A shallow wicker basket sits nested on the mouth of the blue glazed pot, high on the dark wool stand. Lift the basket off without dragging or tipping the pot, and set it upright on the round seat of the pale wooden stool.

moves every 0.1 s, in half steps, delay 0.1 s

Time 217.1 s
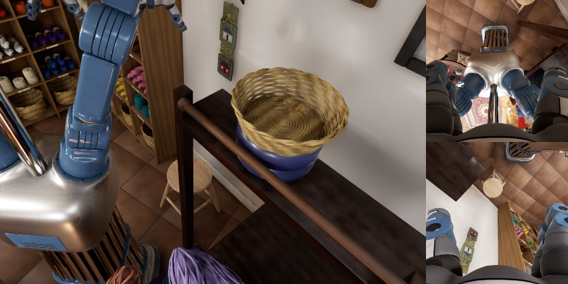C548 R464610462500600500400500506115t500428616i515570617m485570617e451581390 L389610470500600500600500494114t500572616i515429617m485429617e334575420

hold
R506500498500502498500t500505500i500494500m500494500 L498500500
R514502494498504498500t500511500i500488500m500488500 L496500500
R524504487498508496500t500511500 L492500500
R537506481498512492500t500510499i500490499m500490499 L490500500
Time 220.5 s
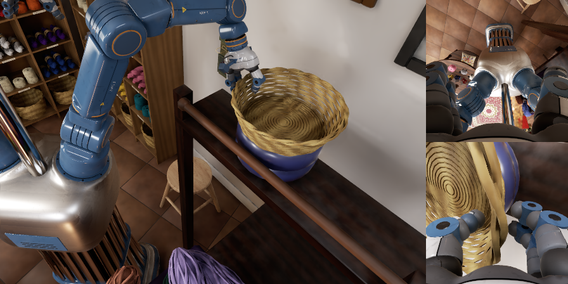C548 R531640429532590472431543559029t500474615i515526617m485526617e453581397 L372610471500600500600500494114t500572616i515429617m485429617e320576417

Rt500504499i500496499m500496499
R500498498t500497502i500501501m500501501
Rt500502502i500497501m500497501
hold
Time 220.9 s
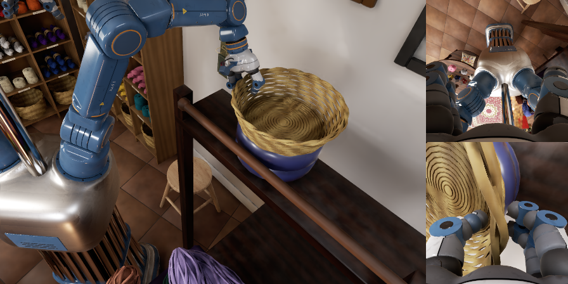C548 R532641429532590472431543559023t500477615i515522616m485522616e454581397 L372610471500600500600500494114t500572616i515429617m485429617e320576417

Rt500503501i500496501m500496501
Rt500505500i500495500m500495500
Rt500506500i500494500m500494500
Rt500506500i500494500m500494500
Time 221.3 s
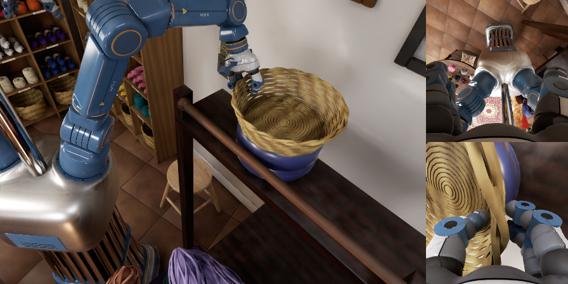C548 R532641429532590472431543559016t500480616i515519618m485519618e454581397 L372610471500600500600500494114t500572616i515429617m485429617e320576417

Rt500506500i500493501m500493501
Rt500501499i500493502m500493502
Ri500492501m500492501
Ri500496499m500493499
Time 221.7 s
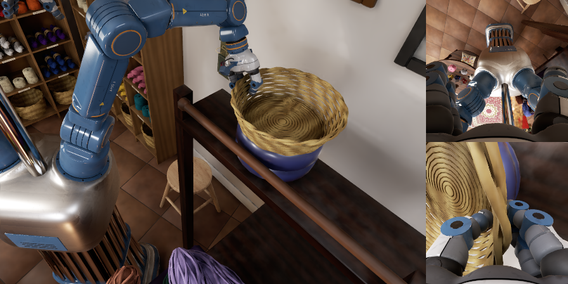C548 R532641429532590472431543559007t500484616i515514621m485513620e453581397 L372610471500600500600500494114t500572616i515429617m485429617e320576417

Rt500502499i500497498m500494498
Rt500509496i500492495m500494496
Rt500516490i500487491m500489492
Rt500520486i500484489m500486490
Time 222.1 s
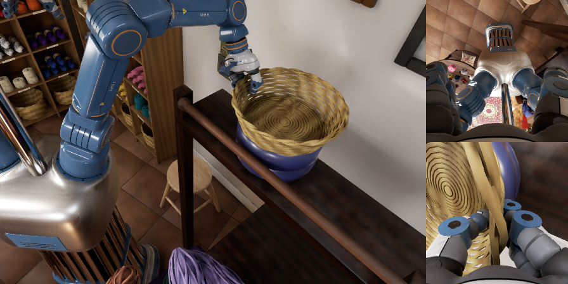C548 R532641429532591472431542559004t500483616i515510620m485509620e454581397 L372610471500600500600500494114t500572616i515429617m485429617e320576417

hold
Rt500517488i500483488
Rm500485490
hold
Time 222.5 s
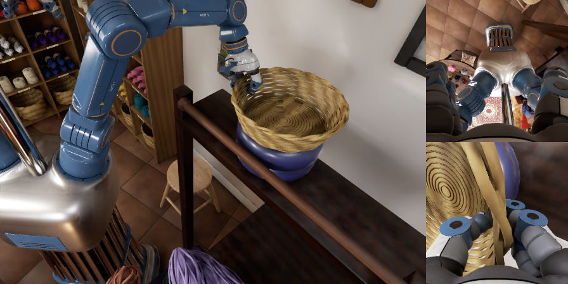C548 R532641429532591472431542559002t500486615i516511620m485510619e454581397 L372610471500600500600500494114t500572616i515429617m485429617e320576417

R500498500
R500490500
R500480500
R498466500
R498456500
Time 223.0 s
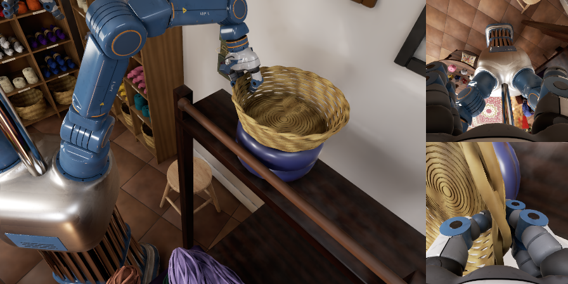C548 R532639429532591472431542559002t500486615i516511620m485510619e453581397 L372610471500600500600500494114t500572616i515429617m485429617e320576417

R500458500 L498500498
R500466500
R500482500
R500494500
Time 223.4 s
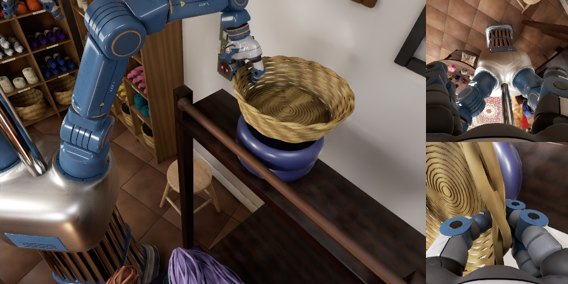C548 R532631429532591473431542559002t500486615i516511620m485510619e453581396 L372610471500600500600500494114t500572616i515429617m485429617e320576417

hold
hold
R492500508500498500500
R483500519500494500500
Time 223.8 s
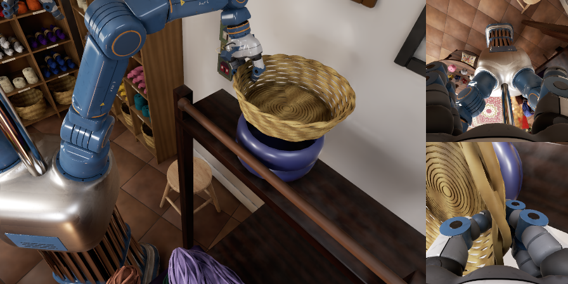C548 R531630429532591473431542559002t500486615i516511620m485510619e453581396 L372610471500600500600500494114t500572616i515429617m485429617e320576417

R471498533500488498500
R461498547500484498500
R448500560500478500500
R440502572500474502500
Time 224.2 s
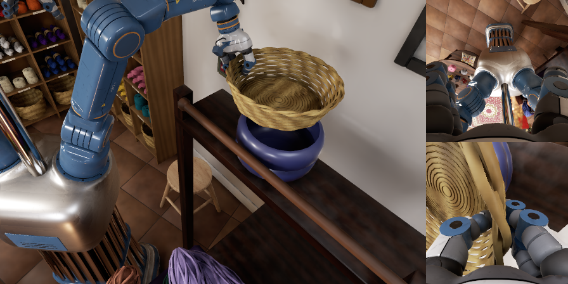C548 R524630438535591476425542551002t500486615i516511620m485510619e452581394 L372610471500600500600500494114t500572616i515429617m485429617e320576417

R436502578500474502500
R432502578502472500500
R432502578502472500500
R432500578500472500500
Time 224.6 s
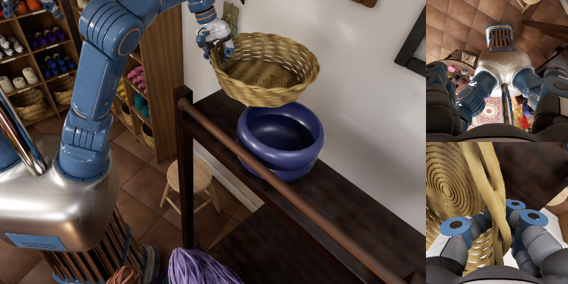C548 R509631455538591485416541535002t500486615i516511620m485510619e452581395 L372610471500600500600500494114t500572616i515429617m485429617e320576417

R432500580500472502500
R432502580502472502500t500516489i499482488m499485491
R434504580502470500500
R434506578502470500500
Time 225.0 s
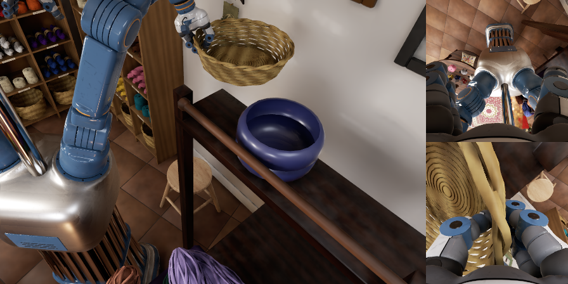C548 R494631473539592494410540516002t500486615i516511620m485510619e451580401 L372610471500600500600500494114t500572616i515429617m485429617e320576417

R434510578502470500500
R434516578502468502500
R434524576502468502500
R436532574502466500500
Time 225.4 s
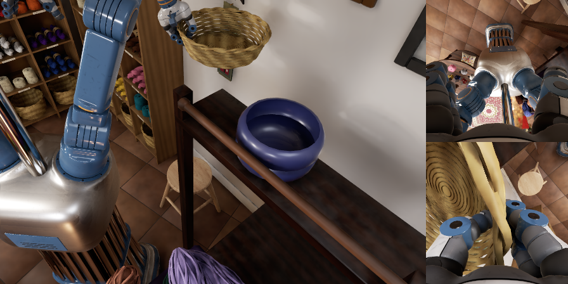C548 R480634491538592505408539494002t500486615i516511620m485510619e448580410 L372610471500600500600500494114t500572616i515429617m485429617e320576417

R440540572502466500500
R442548568502466500500
R446558564502464502500
R450566560502466502500
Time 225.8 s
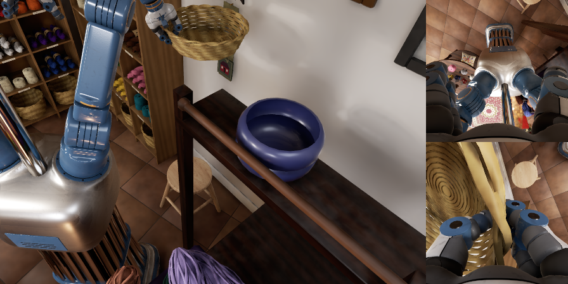C548 R466645507535592515413538470002t500486615i516511620m485510619e445581421 L372610471500600500600500494114t500572616i515429617m485429617e320576417

R456574551502480500500e480512551
R461582545502492500500
R467588539
R473592531
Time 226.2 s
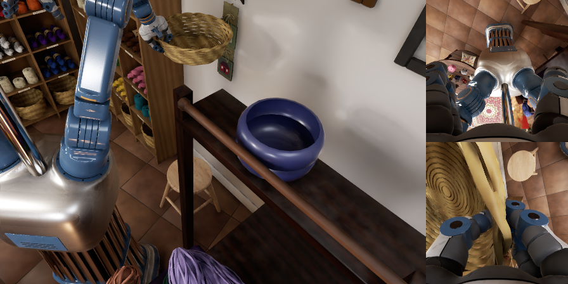C548 R456662518532593520417537459002t500486615i515511620m485510619e441584433 L372610471500600500600500494114t500572616i515429617m485429617e320576417

R479596523
R485598518
R488600512
R492602508
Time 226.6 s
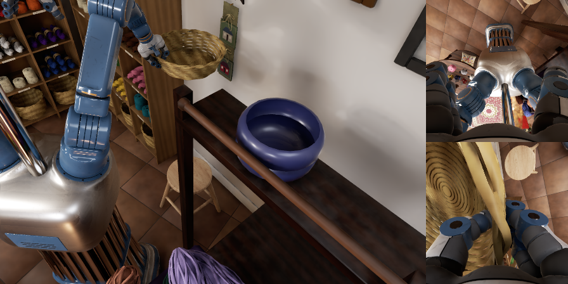C548 R452684524532593520417537459002t500486615i515511620m485510619e438591446 L372610471500600500600500494114t500572616i515429617m485429617e320576417

R496602504
R498602502
R500602500
R500600498
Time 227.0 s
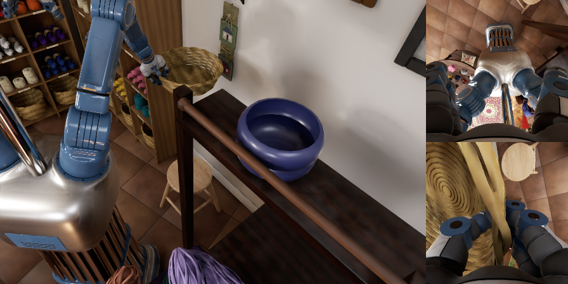C548 R451708525532593520417537459002t500486615i515511620m485510619e434601458 L372610471500600500600500494114t500572616i515429617m485429617e320576417

R500600498
R498602498i499481487
R500602500
R500600500
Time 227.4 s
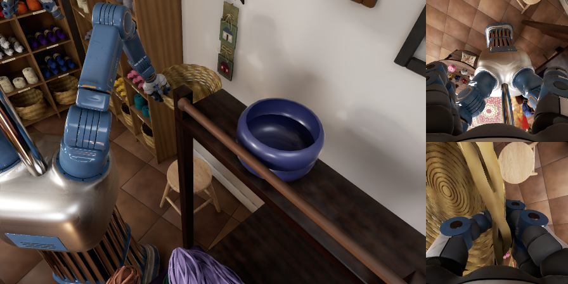C548 R451732525532593520417537459002t500486615i515511620m485510619e429615470 L372610471500600500600500494114t500572616i515429617m485429617e320576417

R500600498
R500602498
R500602500
R500600500
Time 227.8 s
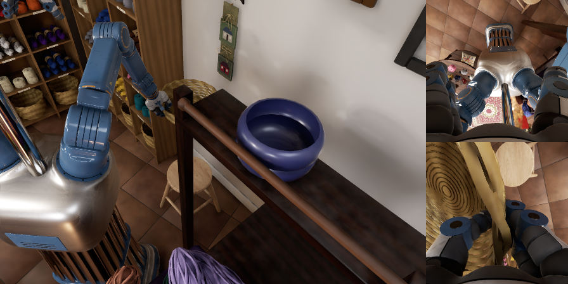C548 R451755525532593520417537459002t500486615i515511620m485510619e423633479 L372610471500600500600500494114t500572616i515429617m485429617e320576417

R500600498
R498598500
R500588500
R500572500
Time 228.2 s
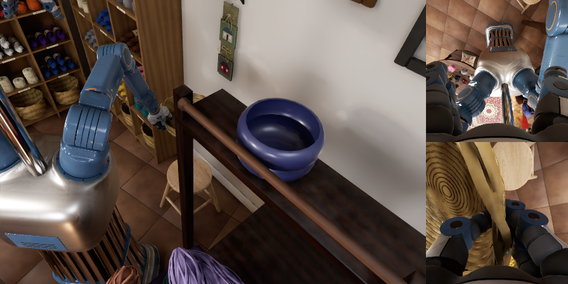C548 R451778525532593520417537459002t500486615i515511620m485510619e420655482 L372610471500600500600500494114t500572616i515429617m485429617e320576417

R500554500
R500538500
R500518498
hold
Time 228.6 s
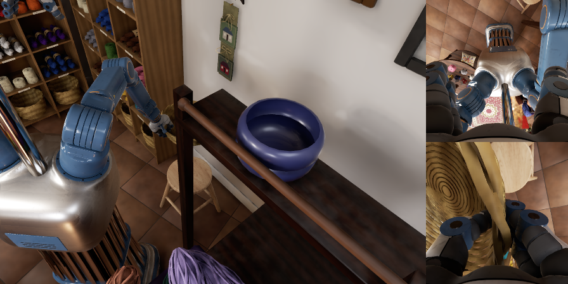C548 R451789524532593520417537459002t500486615i515511620m485510619e421669482 L372610471500600500600500494114t500572616i515429617m485429617e320576417

hold
R500498500
hold
R500502500 L500504500
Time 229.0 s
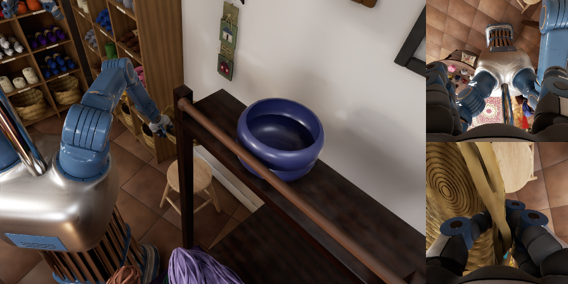C548 R451789524532593520417537459002t500486615i515511620m485510619e421669482 L372610471500600500600500494114t500572616i515429617m485429617e320576417

R500510500502500498500e488514500 L500510500e500510500
R500518500e488522500 L500518498e502522500
R500524500e494526500 L500524498e502528500
R500528500e496530500 L500530498e500534500
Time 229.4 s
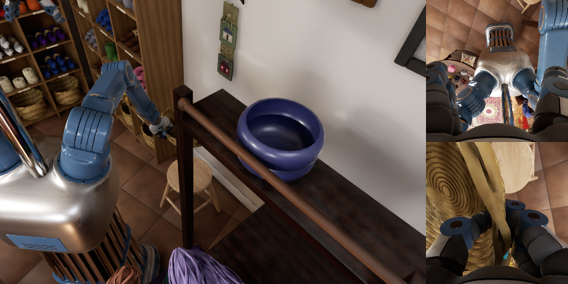C548 R451792524532592521417538459002t500486615i515511620m485510619e420672481 L372614471500600500600500494114t500572616i515429617m485429617e320578417

R500536500e496538500 L500538498e500538500
R498544500e496546500 L500544500e498540500
R498550500e498552498 L500550500e498540500
R500546500e498548498 L498548498e498540498
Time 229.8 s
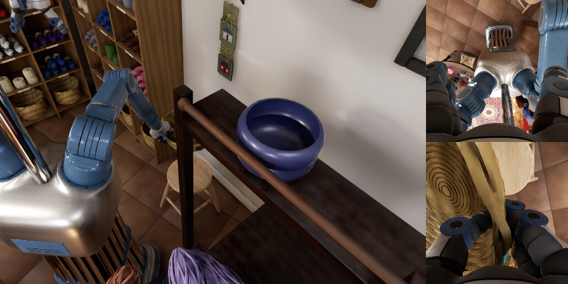C548 R451802524532592521417538459002t500486615i515511620m485510619e420681481 L372623471500600500600500494114t500572616i515429617m485429617e320586417

R502538500e496542500 L500540498e500540498
R502536500e496538500 L500536498e500540500
R500538500t501515490i498481487e496540500 L500536498e500540500
R500538500e496540500 L500538498e500540500
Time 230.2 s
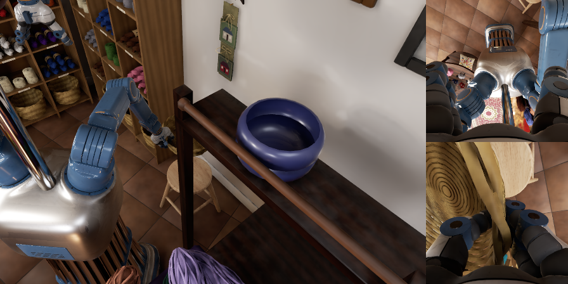C548 R451811524532592521417538459002t500486615i515511620m485510619e421690481 L372633471500600500600500494114t500572616i515429617m485429617e320595416

R500540500e496542500 L500540498e500540500
R500538500e496540500 L500538498e500540500
R500538498e496540500 L500540500e500540500
R498538498e496540500 L500540500e500540500
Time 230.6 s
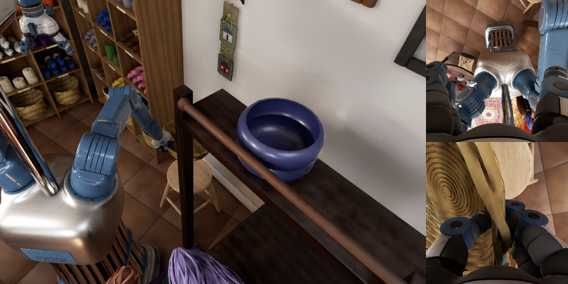C548 R451820525532592521417538459002t500486615i515511620m485510619e421700481 L372642471500600500600500494114t500572616i515429617m485429617e320604416

R498536500e494538500 L498538498e500540500
R500538500e496542500 L500538498e500540500
R500538500e496542500 L500538498e500540500
R500538500e496540500 L500538498e500540500
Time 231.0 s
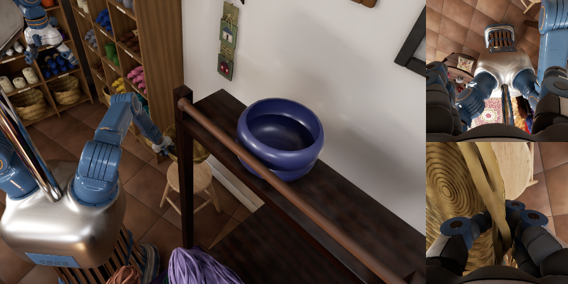C548 R451829524532592521417538459002t500486615i515511620m485510619e420708481 L372651471500600500600500494114t500572616i515429617m485429617e320613416

R500540500e496542500 L500540500e500540500
R500538500e496542500 L500540500e500540500
R500536500e496538500 L500538498e500540500
R500538500e496540500 L500538498e500540500
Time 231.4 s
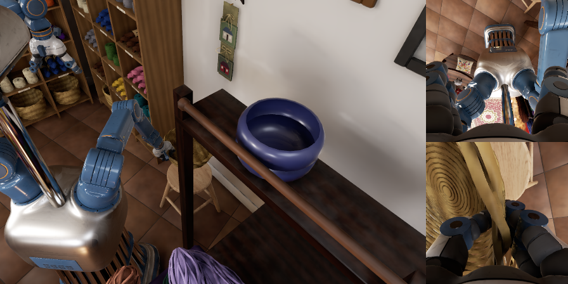C548 R451838524532592521417538459002t500486615i515511620m485510619e420718481 L372660471500600500600500494114t500572616i515429617m485429617e320622416

R500538500e496540500 L498538498e500540500
R500538500e496540500 L498540500e500540500
R500538500e496540500 L500540500e500540500
R500540500e496542500 L500540498e500540500
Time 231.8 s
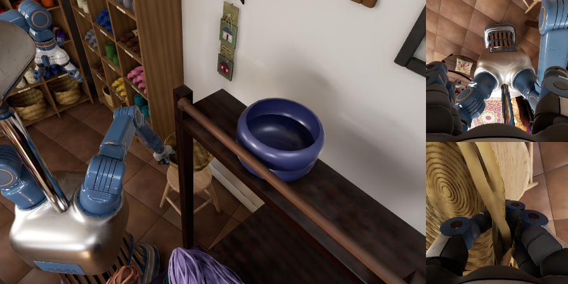C548 R451847524532592521417538459002t500486615i515511620m485510619e420726481 L372669471500600500600500494114t500572616i515429617m485429617e320631416

R500538500e496540500 L500538498e500540500
R500538500e496540500 L500538498e500540500
R500540500e496542500 L500540498e500540500
R500538500e496540500 L500540500e500540500
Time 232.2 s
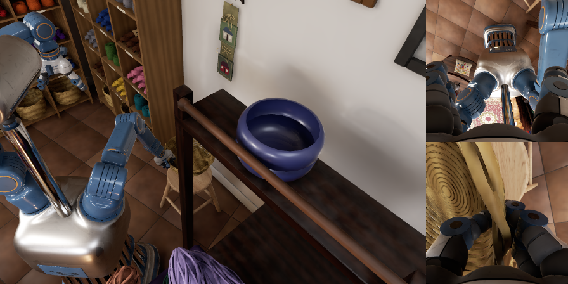C548 R451856525532592521417538459002t500486615i515511620m485510619e420735481 L372678471500600500600500494114t500572616i515429617m485429617e320640416

R500538500e496538500 L500538500e500540500
R500538500e496540500 L500538498e500540500
R500538498e496540500 L500538498e500540500
R500534500e494536500 L500534500e502540500
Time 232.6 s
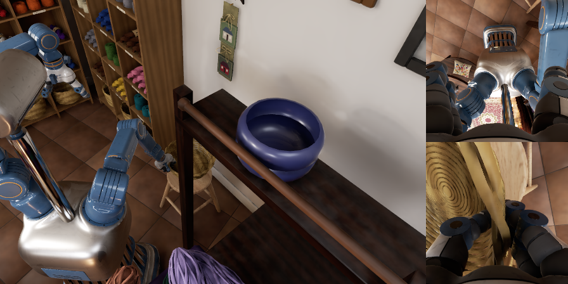C548 R451865524532592521417538459002t500486615i515511620m485510619e420745481 L372687471500600500600500494114t500572616i515429617m485429617e320649416

R500526500e494530502 L500528500e504540502
R500520500e494520502 L500522498e502530500
R500512500e496516500 L500514498e500516500
Re496508500 Le500506500
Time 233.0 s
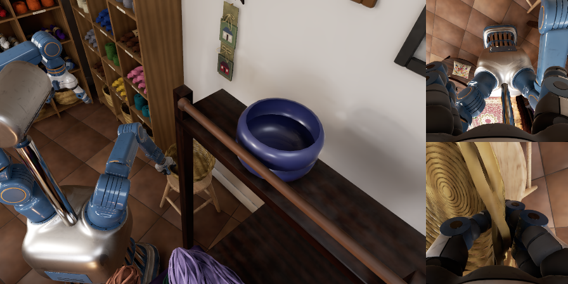C548 R451871524532592521417538459002t500486615i515511620m485510619e420751482 L372692471500600500600500494114t500572616i515429617m485429617e320657417

hold
hold
R498512500
R498526500
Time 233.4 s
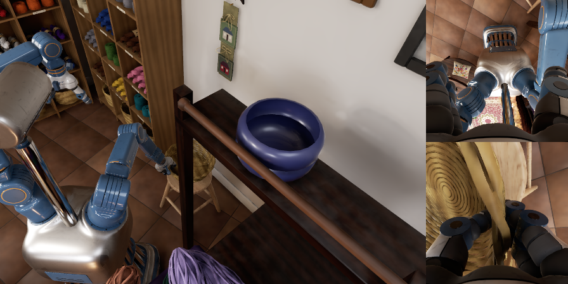C548 R451872524532592521417538459002t500486615i515511620m485510619e420752482 L372693471500600500600500494114t500572616i515429617m485429617e320658417

R498542498
R498552498
R498548498
R498540500
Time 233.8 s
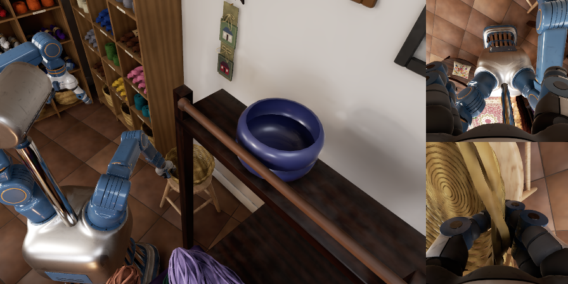C548 R451881524532592521417538459002t500486615i515511620m485510619e422761480 L372693471500600500600500494114t500572616i515429617m485429617e320658417

R500530500
R500522500i499481487m498486491
R500518500
R500514500
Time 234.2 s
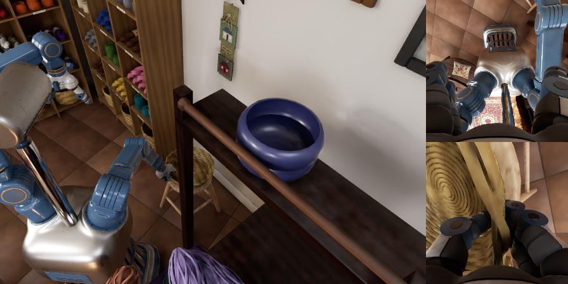C548 R450888524532592521417538459002t500486615i515511620m485510619e424769477 L372693471500600500600500494114t500572616i515429617m485429617e320658417

R500508500
R500502500
hold
hold
hold
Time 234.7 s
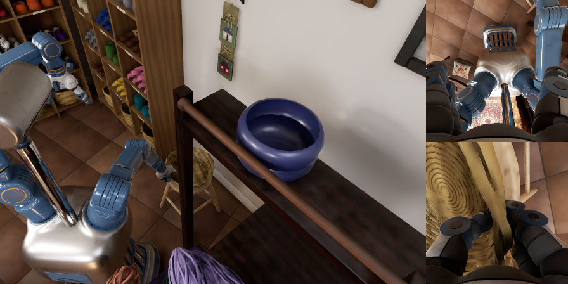C548 R450889524532592521417538459002t500486615i515511620m485510619e425771476 L372693471500600500600500494114t500572616i515429617m485429617e320658417

Rt500512493i500485491m499489494
Rt500504498i500495497m500496498
Rt500499500i500501499m500501499
Rt500499500i500504499m500504499
Rt500498500i500503498m500503498 L500500500
Rt500498499i500505499m500504498
Rt500494499i500507498m500508499
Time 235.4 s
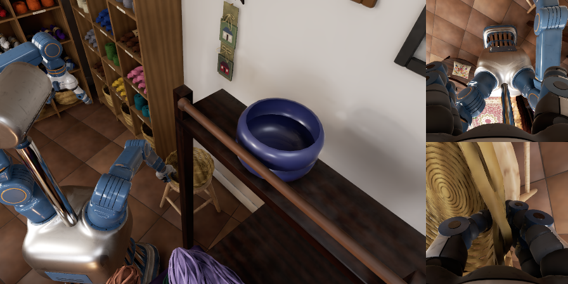C548 R450889524532592521417538459007t500484616i515514618m485513618e425771476 L372693471500600500600500494114t500572616i515429617m485429617e320658417

Rt500491500i500508499
Rt500493500m500507500
Rt500497501i500504500
R500498500t500498501i500504500m500505500
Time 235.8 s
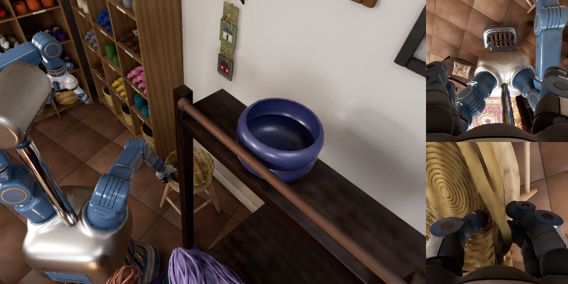C548 R450889524532592521417539459021t500477615i515520617m485520617e425772476 L372693471500600500600500494114t500572616i515429617m485429617e320658417

R496492498t500493501i500508500m500509500
R494482496t500488500i500513500m500514500
R490468494t500483500i500518500m500518500
R486456490
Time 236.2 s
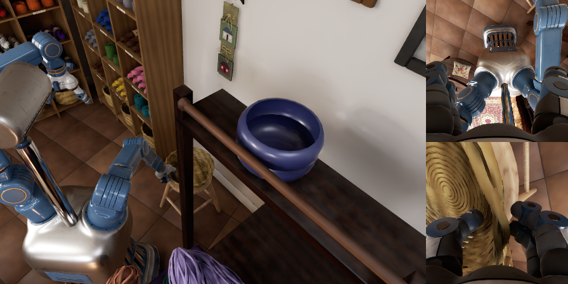C548 R449887524532592521417539459036t500470616i515528617m485528617e423769477 L372693471500600500600500494114t500572616i515429617m485429617e320658417

R482444487i500510500
R480434487
R482428489
R486426488
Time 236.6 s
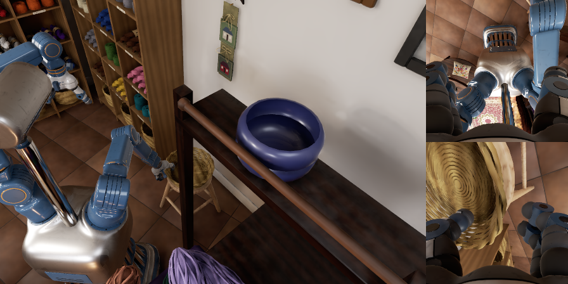C548 R445874521532592522417539459059t500459616i515540617m485540617e412755481 L372693471500600500600500494114t500572616i515429617m485429617e320658417

R488432490
R490442494
R494456496
R496470496
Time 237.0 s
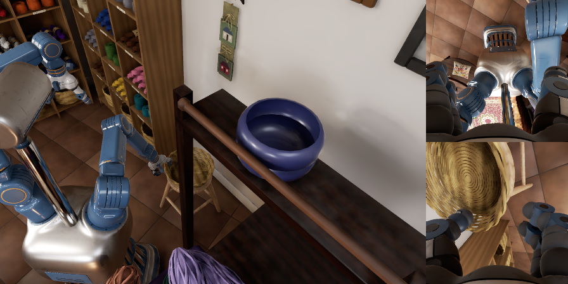C548 R443859519532592521417539459060t500458616i515540617m485541617e405741481 L372693471500600500600500494114t500572616i515429617m485429617e320658417

R498484498
hold
hold
hold
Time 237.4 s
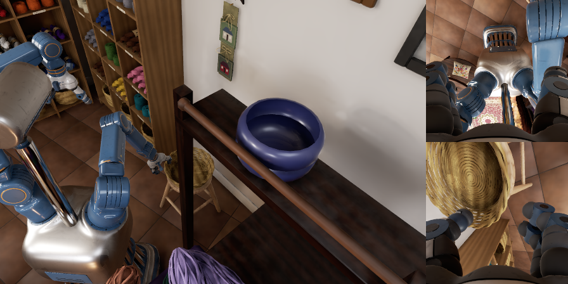C548 R442856519532592521417539459060t500458616i515540617m485541617e405736481 L372693471500600500600500494114t500572616i515429617m485429617e320658417

R500500498
hold
hold
hold
hold
